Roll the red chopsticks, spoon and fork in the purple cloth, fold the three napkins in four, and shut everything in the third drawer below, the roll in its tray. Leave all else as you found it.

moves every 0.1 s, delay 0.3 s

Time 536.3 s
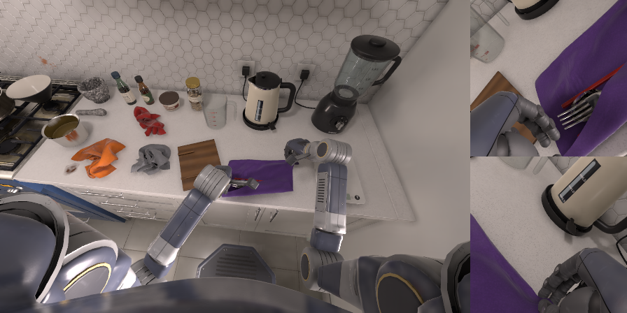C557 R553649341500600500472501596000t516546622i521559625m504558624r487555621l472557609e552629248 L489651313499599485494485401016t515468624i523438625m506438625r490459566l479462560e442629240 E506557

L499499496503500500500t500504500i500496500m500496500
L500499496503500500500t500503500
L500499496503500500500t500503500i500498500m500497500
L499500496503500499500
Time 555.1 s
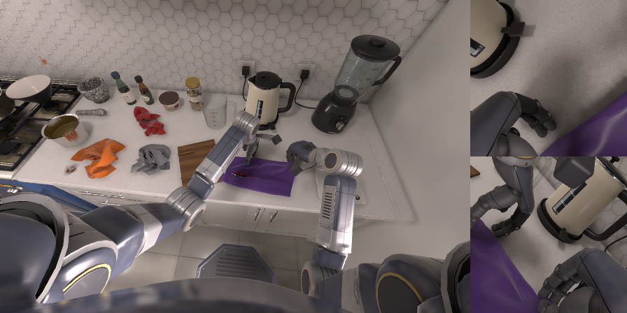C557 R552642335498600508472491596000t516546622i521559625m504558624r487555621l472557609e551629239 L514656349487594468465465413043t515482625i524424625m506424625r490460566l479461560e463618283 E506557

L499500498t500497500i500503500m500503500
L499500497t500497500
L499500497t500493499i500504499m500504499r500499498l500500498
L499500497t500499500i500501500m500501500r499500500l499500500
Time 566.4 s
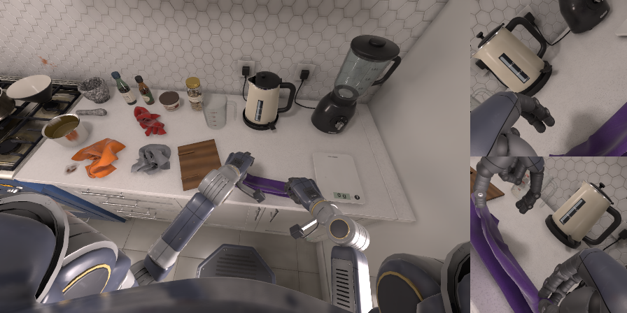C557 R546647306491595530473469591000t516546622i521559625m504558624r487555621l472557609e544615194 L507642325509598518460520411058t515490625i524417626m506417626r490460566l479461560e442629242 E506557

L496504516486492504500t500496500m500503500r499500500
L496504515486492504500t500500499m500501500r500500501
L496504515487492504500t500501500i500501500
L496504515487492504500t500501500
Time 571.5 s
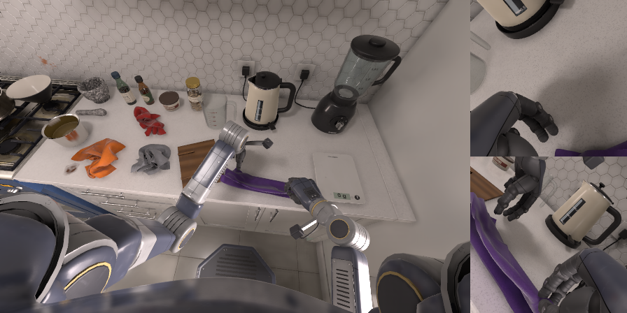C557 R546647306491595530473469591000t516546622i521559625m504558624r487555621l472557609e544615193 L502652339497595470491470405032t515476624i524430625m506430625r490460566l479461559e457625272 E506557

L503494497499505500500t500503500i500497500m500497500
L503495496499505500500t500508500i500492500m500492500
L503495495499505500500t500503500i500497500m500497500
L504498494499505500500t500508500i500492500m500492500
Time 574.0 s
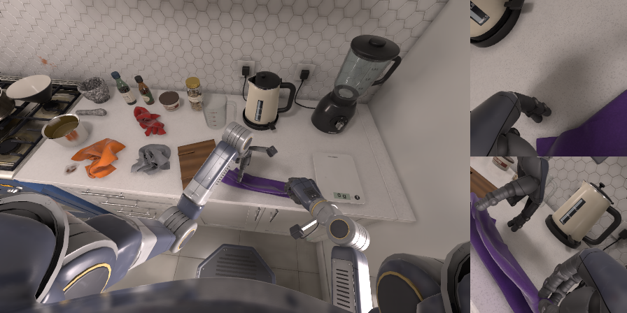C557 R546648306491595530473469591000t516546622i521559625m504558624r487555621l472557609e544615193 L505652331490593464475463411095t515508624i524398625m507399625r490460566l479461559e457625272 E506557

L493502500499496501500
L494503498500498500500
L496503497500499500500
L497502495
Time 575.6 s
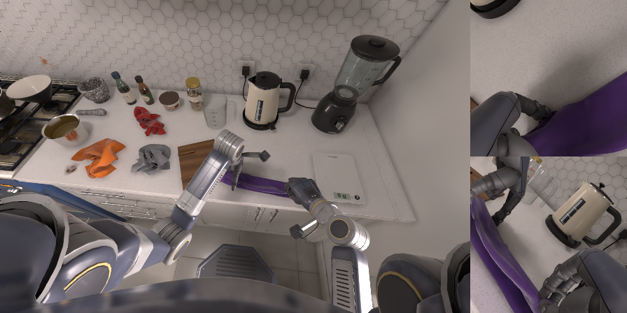C557 R546648306491595530473469591000t516546622i521559625m504558624r487555621l472557609e544615193 L499654324493592460485460410096t515511623i524399626m507395625r490460566l479461559e454627265 E506557

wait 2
L499499499t500498501i500498500m500503501
Lt500495501i500501499m500505500
L500498500t500493502i500499500m500502501r500500499
L501498501t500489502i500501500m500503500r500499498l500500498
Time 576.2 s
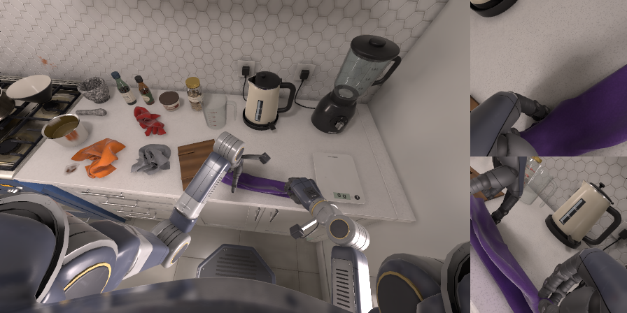C557 R546648306491595530473469591000t516546622i521559625m504558624r487555621l472557609e544615193 L499654323493592460485460410096t515511623i524399626m506395625r490460566l479461559e453627264 E506557

L501498501t500498500i500502500m500503500r500499500l501500500
L501498500t500501499i500505500r500500501l500500501
L501497500t500501499i500503499m501504500
Lt500498499i500503498m501505500
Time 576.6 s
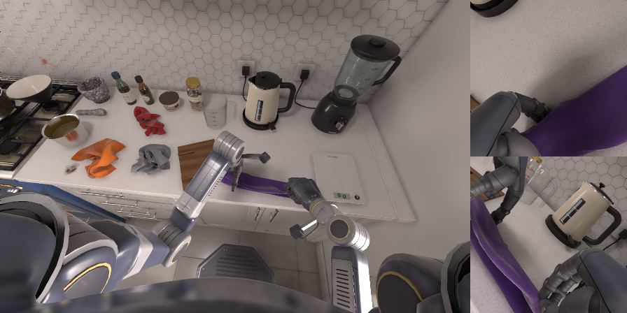C557 R546647306491595530473469591000t516546622i521559625m504558624r487555621l472557609e544615193 L499653323493591460485459410090t515503626i524398626m506398626r490460565l479461559e454627264 E506557

L500498500499500500500t500497500
L500498501t500496500m500505500
L501498502t500495500i500503500m500505500
L501498501i500505500m500505500
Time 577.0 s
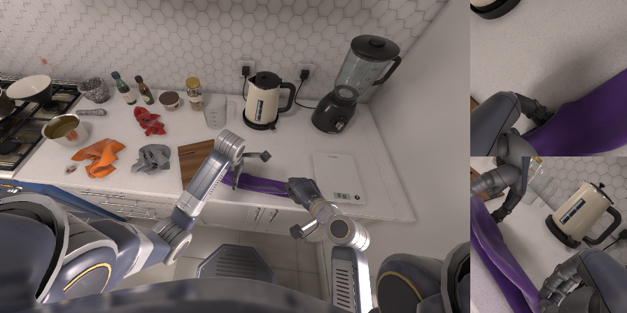C557 R546647306491595530473469591000t516546622i521559625m504558624r487555621l472557609e544615193 L499652323493591460485460410082t515502625i523407627m507403626r490460566l478461560e454627265 E506557

L501498501t500496500m500505500
L500498501t500496500i500504500m500505500
L500498501t500496500i500505500m500505500
L500498501t500496500m500505500
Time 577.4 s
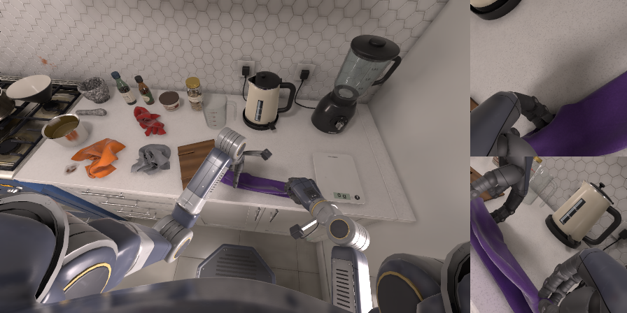C557 R546648306491595530473469591000t516546622i521559625m504558624r487555621l472557609e544615193 L500652324493591459485459410070t515496625i523412626m507410626r490460566l478461560e455627267 E506557

Lt500496500i500505500m500505500
L501499501t500496500i500504500m500505500
Lt500496500
L500498500t500496500
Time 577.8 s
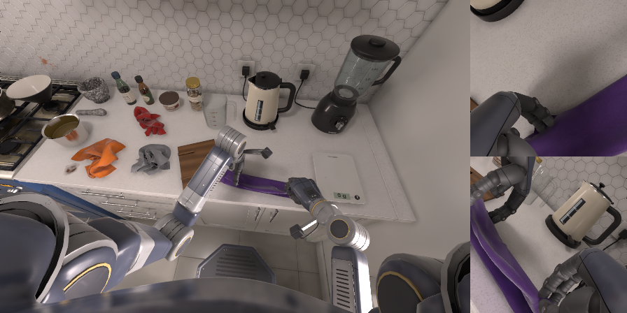C557 R546647306491595530473469591000t516546622i521559625m504558624r487555621l472557609e544615193 L500651325493591459485459410061t515492625i523417625m507416626r490460566l478461560e455626268 E506557

Lt500496500i500503500m500503500r500500499l501500499
Lt500498500i500501500m500500499r499500500l501500500
Lr499500500
Lm500499500
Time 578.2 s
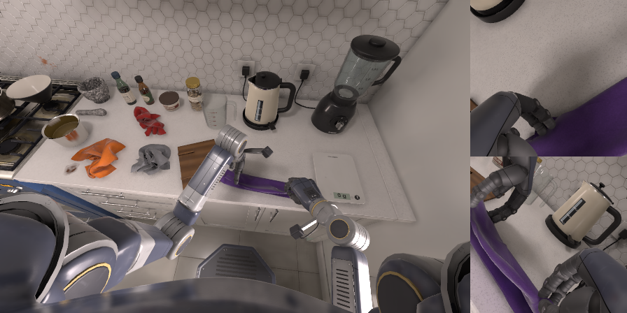C557 R546648306491595530473469591000t516546622i521559625m504558624r487555621l472557609e544615193 L501651326493591459485459410052t515488625i523420625m507420626r490460566l478461560e455626268 E506557

L500500499i500499500
Lr501500500
hold
L499499498501500500500
L499499496502500499500
L499499493502500499500
L499498491502500500500
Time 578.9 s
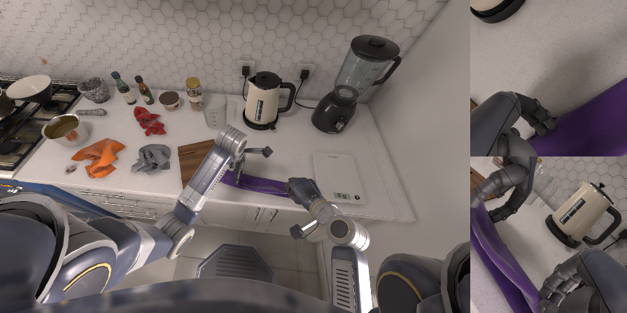C557 R546648306491595530473469591000t516546622i521559625m504558624r487555621l472557609e544615193 L501651326493591459485459410050t515486625i523421625m507421625r490460566l479461560e455626268 E506557

L499498491502500500500
L498499491502500500500
L498499491
L498498491
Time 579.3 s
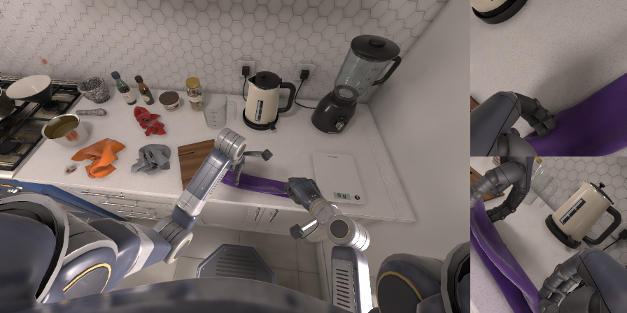C557 R546647306491595530473469591000t516546622i521559625m504558624r487555621l472557609e544615193 L500650323494592462485461409050t515486625i523421625m507421625r490460566l479461560e454627266 E506557

L498498491
L498498491
L498498492
L499499494
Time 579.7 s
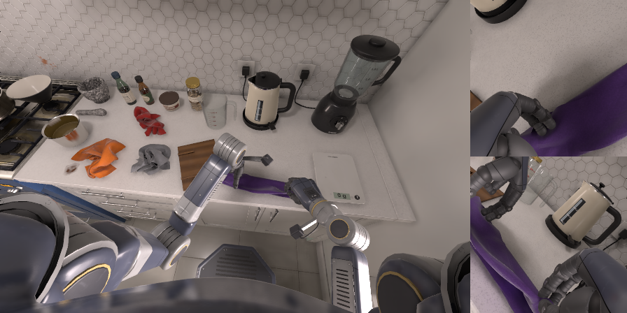C557 R546648306491595530473469591000t516546622i521559625m504558624r487555621l472557609e544615193 L500650320494593463485463408050t515486625i523421625m507421625r490460566l479461560e453628263 E506557

hold
hold
L499499499
hold
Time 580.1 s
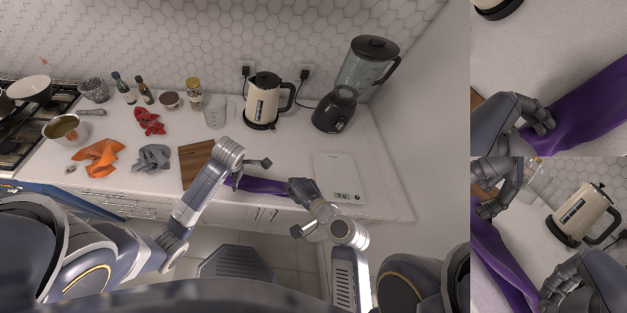C557 R546648306491595530473469591000t516546622i521559625m504558624r487555621l472557609e544615193 L499649317494593463485463408050t515486625i523421625m507421625r490460566l479461560e452628261 E506557

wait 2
R499500498 L499500497502501499500
R499501497501500500500 L499501494503501499500
R499501496 L498502491504501499500
R499502495502500500500 L498502489506502499500
R499503494502500500500 L498502489507502499500
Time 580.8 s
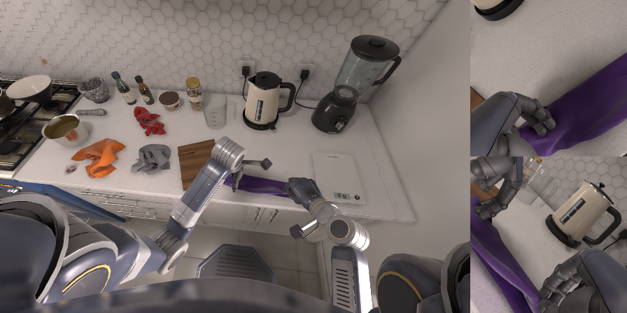C557 R546648306491595530473469591000t516546622i521559625m504558624r487555621l472557609e544615193 L499649317494593464484464408050t515486625i523421625m507421625r490460566l479461560e452628260 E506557

R499503494502500501500 L498503489506502499500
R500503496 L497505490506501498500
R499504496502500500500 L497506490506501498500
R499503496 L498506490506502499500
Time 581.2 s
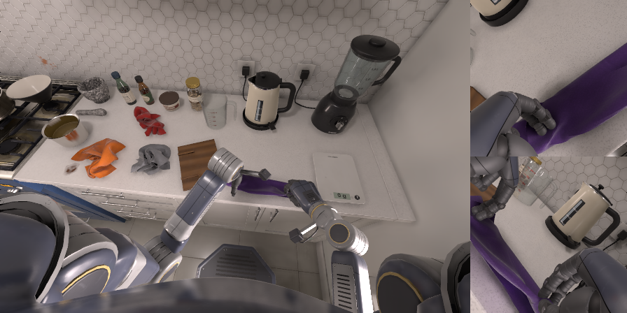C557 R546649304491594532473467590000t516546622i521559625m504558624r487555621l472557609e544612190 L498651313495596472481471406050t515486625i523421625m507421625r490460566l479461560e448629253 E506557

R499503495502500501500 L498506490507502499500
R499504496502500501500 L498506490507502498500
R499504496502500501500 L497507490506502498500
R498504496502500501500 L497507491507502498500
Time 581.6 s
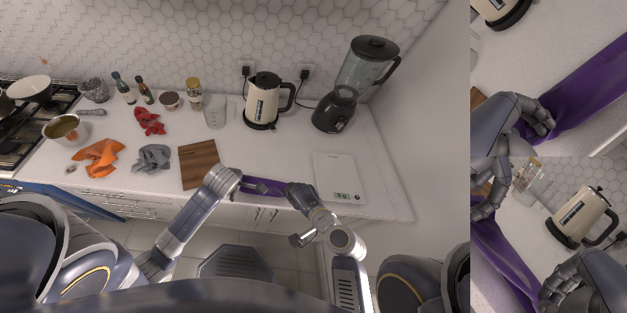C557 R546650303490593534473464590000t515546622i521559625m504558624r487555621l472557609e544610188 L497653310496598481479480404050t515486625i523421626m507421625r490460566l479461560e443629244 E506557

R499505496502500500500 L498506491507502499500
R499505497502500500500 L498505491506502499500
R500505497502500501500 L498504491505501499500
R500505496 L499503491503501499500
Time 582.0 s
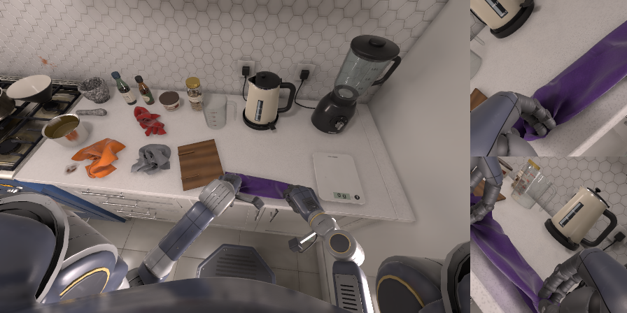C557 R545652302489592537474461588000t515546622i521559625m504558624r487555621l472557609e546608185 L497656306498600491475491404050t515486625i523421625m507421625r490460566l479461560e437627234 E506557

R500504497501500500500 L499502491502500499500
R499503498501500500500 L499501492502500499500
R500502498501500500500 L499501494
R500501499
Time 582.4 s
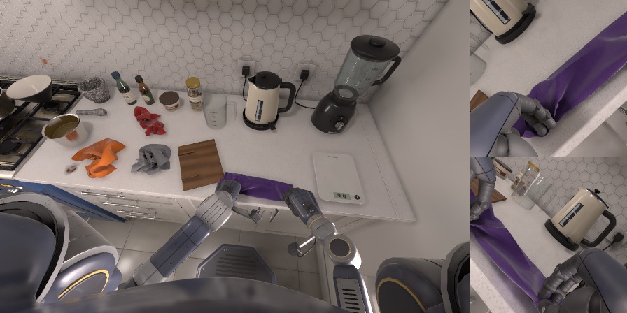C557 R545654301488591539474459587000t515546622i521559625m504558624r487555621l472557609e548606184 L496658303500600498473498404050t515486625i523421625m507421625r490460566l479461560e432625227 E506557

L499500499
hold
hold
hold
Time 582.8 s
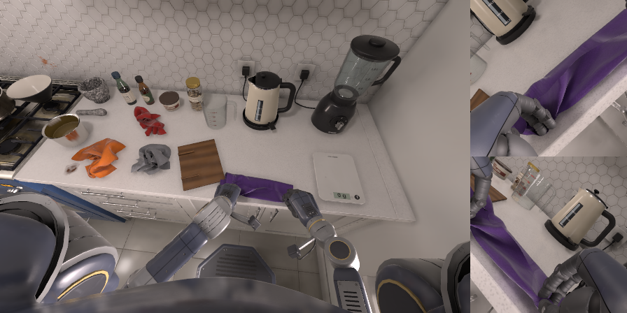C557 R545655300488591540474458587000t515546622i521559625m504558624r487555621l472557609e550606183 L496658301501600500473500404050t515486625i523421625m507421625r490460566l479461560e430624225 E506557

hold
R500500499
R500500498t501503499i500495498m500499500r500502500l500502500
R500500497t500493502i500500499m500503501r500505500l500505500 L500499499
R501500496t500486502i500503500m500505501r500507500l500507500 L500498498
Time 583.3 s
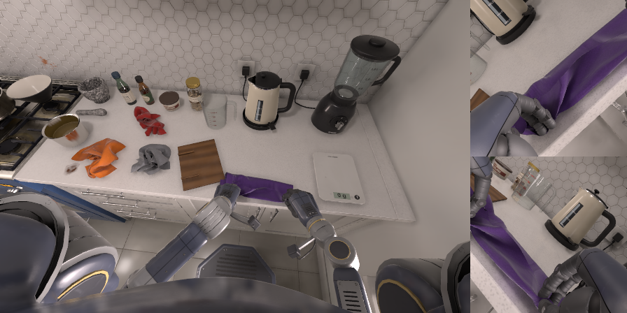C557 R545655300488591540474458587000t515546622i521559625m504558624r487555621l472557609e549606183 L496658301501600500473500404050t515486625i523421625m507421625r490460566l479461560e430624225 E506557

R501500496t500481502i500509501m500508501r500510500l500508500
R501500496t499490501i500505501m500503500r500504500l500504500 L500499498
R501500496t500490501i500508501m500508501r500508500l500509500 L500499498
R501500496t500496500i500503500m500504500r500504500l500505500 L499498498
